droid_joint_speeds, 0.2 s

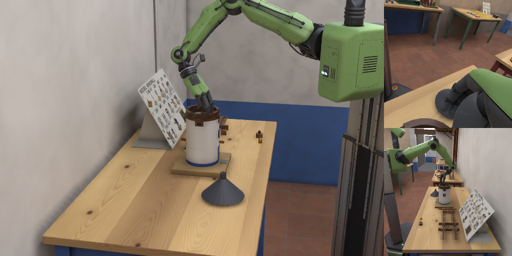R joints -52 138 86 64 69, 424 -330 1063, -28 -3 -96, 4 100 -4, 26, tips 15 26 124, 24 67 126, 7 67 125, -10 40 66. Torso joints 776. Base. Camera 1176 1351 1643, -36 -87 -34, -92 38 0

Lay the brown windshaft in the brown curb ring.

[0.20, -0.25, 0.02, -0.14, -0.03, 0.77, 0.000, 0.019, -0.005, -0.005, -0.015, -0.005, 0.000, -0.010, -0.005, 0.000, 0.000, 0.000, 0.000, 0.000, 0.000, 0.00]
